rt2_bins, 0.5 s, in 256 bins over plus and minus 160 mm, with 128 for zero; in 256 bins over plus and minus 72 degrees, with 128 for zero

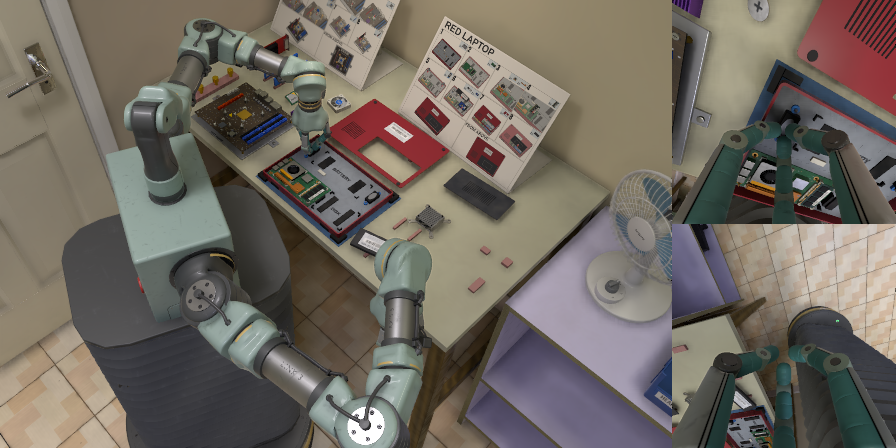R 346 -316 989, 0 0 -100, -92 39 0, 13, tips 0 -15 146, 13 7 146, -13 7 147. L 429 353 836, 0 0 -100, 98 -18 0, 6, tips 0 10 146, 11 -6 147, -9 -5 146. Base. Camera -3 -848 2136, 24 57 -79, 93 -37 1

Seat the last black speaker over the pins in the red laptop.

0 128 129 128 128 128 128 230 128 128 128 128 128 128 128 128 128 128 128 131 128 128 128 239 128 126 127 128 128 128 129 128 128 128 128 128
